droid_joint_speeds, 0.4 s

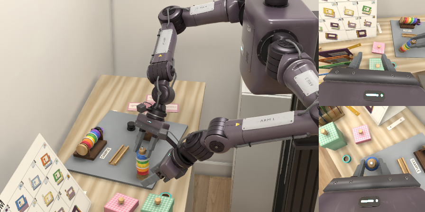R joints 75 20 -103 97 -40 -29 -75, 480 86 118, 36 40 -84, 74 -67 0, 40. L joints 91 101 -116 123 -24 -6 -104, 464 338 207, 63 -30 -71, -44 -90 -1, 58. Torso joints 822. Base. Camera 518 1576 1171, -5 -86 -50, -100 6 1

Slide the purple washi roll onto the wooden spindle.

[0.00, 0.00, 0.00, 0.00, 0.00, 0.00, 0.00, 0.50, 0.00, 0.00, 0.00, 0.00, 0.00, 0.00, 0.00, 0.47, 0.000, 0.000, 0.000, 0.000]
